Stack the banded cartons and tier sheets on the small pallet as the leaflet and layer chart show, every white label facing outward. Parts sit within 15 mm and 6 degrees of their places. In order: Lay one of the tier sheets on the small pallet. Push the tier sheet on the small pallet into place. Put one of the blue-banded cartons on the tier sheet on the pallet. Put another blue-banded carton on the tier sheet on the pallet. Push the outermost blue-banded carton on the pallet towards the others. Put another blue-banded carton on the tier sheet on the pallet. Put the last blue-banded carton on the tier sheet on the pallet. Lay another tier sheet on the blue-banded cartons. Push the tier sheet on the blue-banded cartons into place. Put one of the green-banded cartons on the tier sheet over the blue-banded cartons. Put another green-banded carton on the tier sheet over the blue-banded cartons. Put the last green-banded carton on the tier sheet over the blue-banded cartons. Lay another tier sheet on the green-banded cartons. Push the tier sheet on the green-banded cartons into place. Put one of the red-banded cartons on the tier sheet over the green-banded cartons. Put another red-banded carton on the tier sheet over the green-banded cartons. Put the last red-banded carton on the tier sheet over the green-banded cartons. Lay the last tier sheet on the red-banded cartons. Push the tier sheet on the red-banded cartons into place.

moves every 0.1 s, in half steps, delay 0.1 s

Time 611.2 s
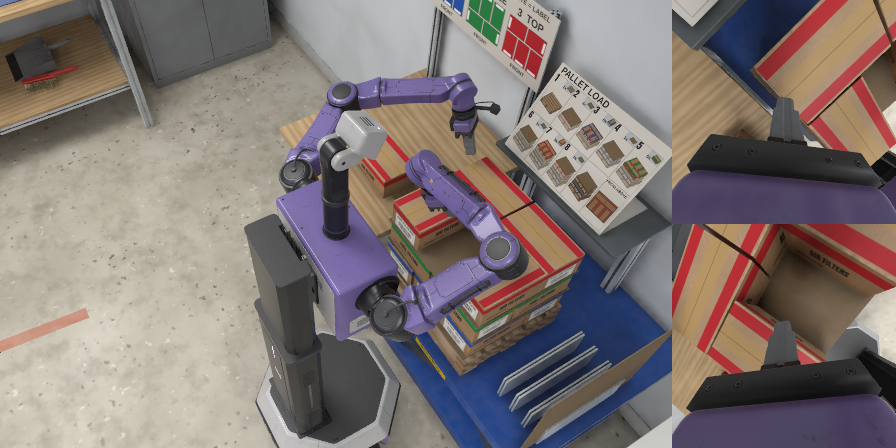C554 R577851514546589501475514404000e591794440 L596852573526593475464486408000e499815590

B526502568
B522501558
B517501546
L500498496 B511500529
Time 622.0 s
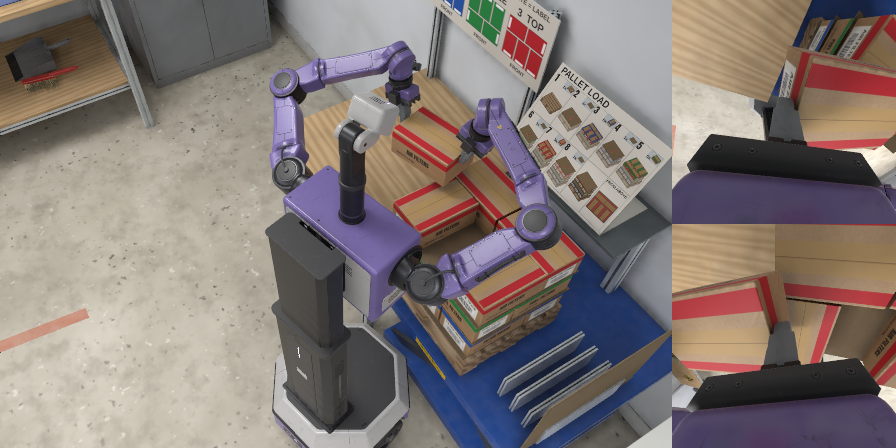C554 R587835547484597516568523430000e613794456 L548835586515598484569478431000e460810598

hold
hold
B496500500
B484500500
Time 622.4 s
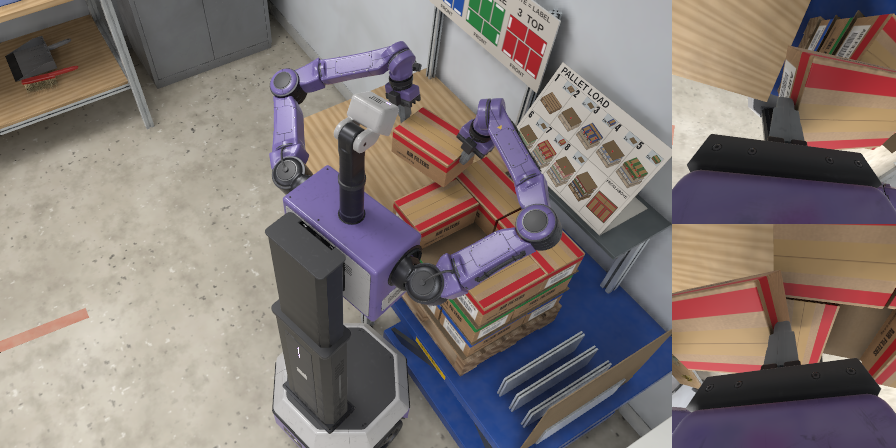C554 R587835547484597516568523430000e612794456 L548836586515598484569478431000e460810597

B467500500
B454500500
B449500500
B453500501
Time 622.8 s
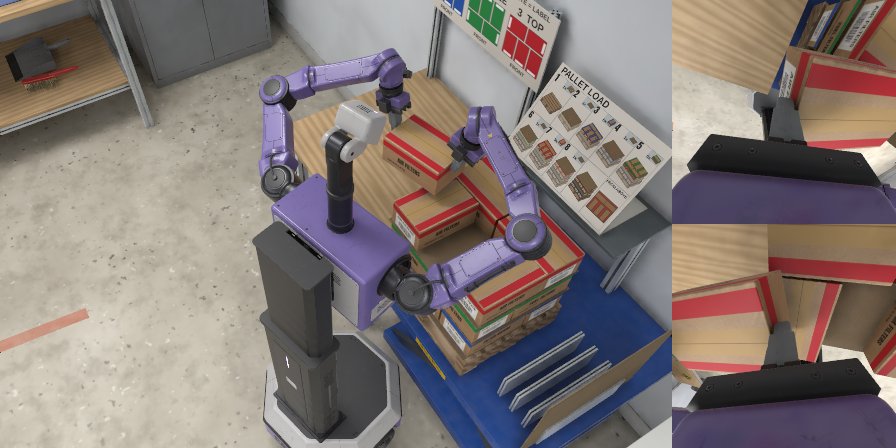C554 R575835535484597516568523431000e601794445 L536835574515597484569478431000e448810586

B465500501
B483500500
R501504513502498504500
hold
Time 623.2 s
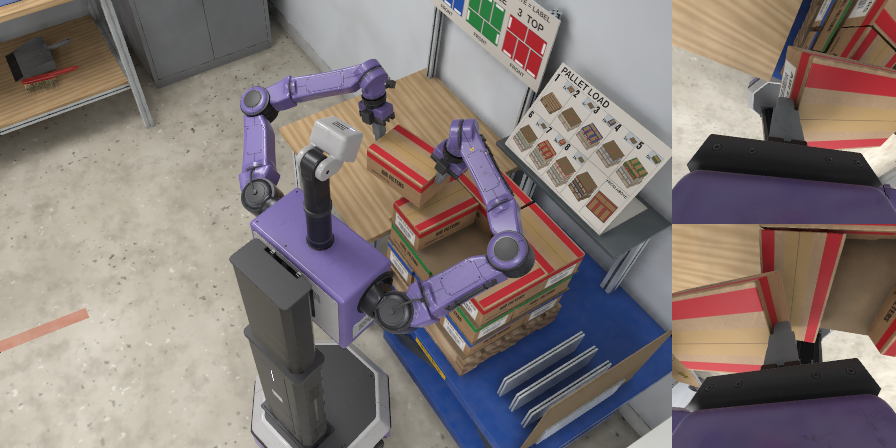C554 R568835528484597516568523431000e594794439 L529835568516597484569478431000e442810579

hold
hold
hold
hold
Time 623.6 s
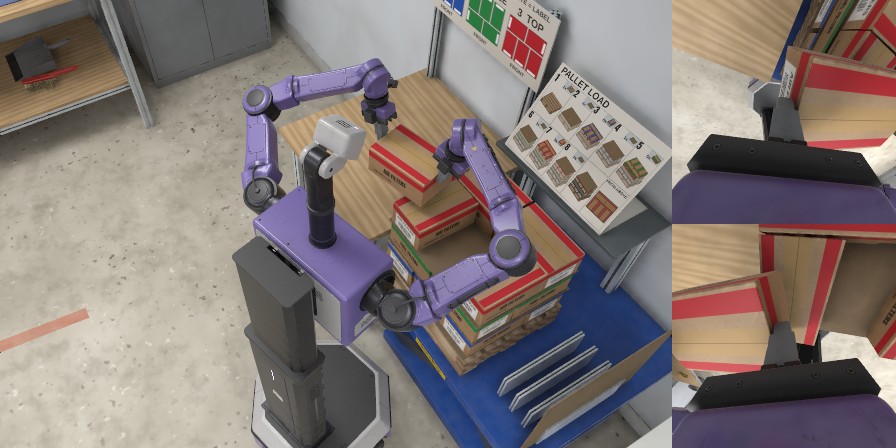C554 R568835529484597516569522431000e595794439 L529835568516597484569478431000e442810580

hold
hold
hold
hold
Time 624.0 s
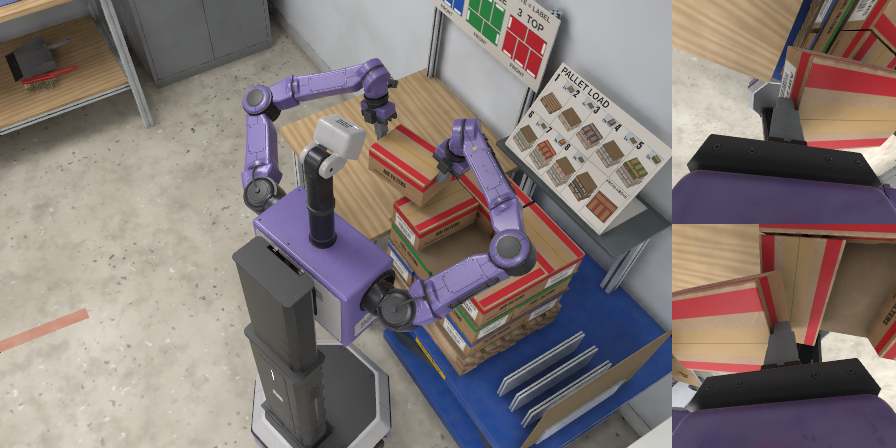C554 R569835529484597516569523431000e595794439 L529835568516597484569478431000e442810580

R491496504
hold
hold
hold
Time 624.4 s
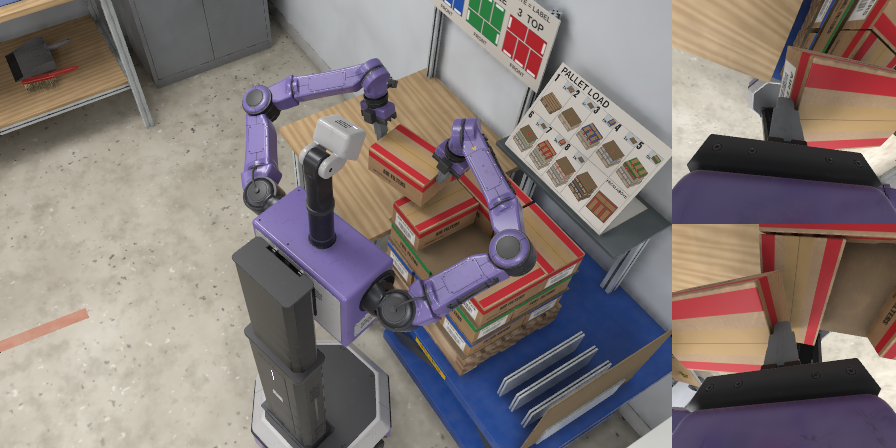C554 R569835529484597516569522431000e595794439 L529835568516597484569478431000e442810580

hold
R496496502503496503500 L506496482498498496500
R506498498503490503500 L507498471498492496500
R520498490503480503500 L510498450498482496500
R532498482503470503500 L511498428498472496500
